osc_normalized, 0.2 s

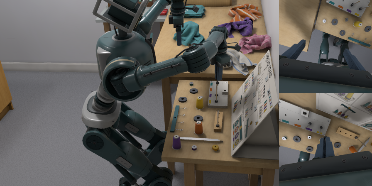R 440 -10 160, -1 -1 -100, 44 -90 1, 4. L 269 180 278, 1 1 -100, 0 -100 -1, 110. Base. Camera 290 -1539 1021, -12 85 -52, 99 8 -9

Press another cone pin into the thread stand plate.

[0.024, 0.270, 0.052, -0.011, -0.010, 0.001, 1.00, 0.000, 0.000, 0.000, 0.000, 0.000, 0.000, -1.00, 0.000, 0.000, 0.000]
